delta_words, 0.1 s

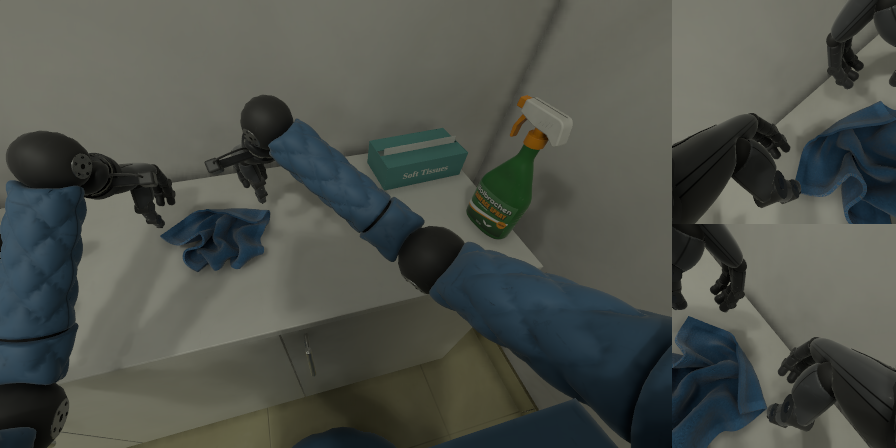R -168 404 445, 0 100 0, -55 0 83, 42, tips 17 18 124, 26 76 124, 6 76 125, -15 76 121. L -339 404 383, 0 100 0, 17 0 -99, 42, tips 17 -18 123, 26 -76 124, 6 -76 124, -15 -77 121. Camera 489, 0 76 65, 100 0 0

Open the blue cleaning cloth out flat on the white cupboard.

R down 2 tipaway 0 open 1t500499500i500500500m500500500r500500500 L down 2 tipaway 0 open 1t500501500i500499500m500500500r500500500
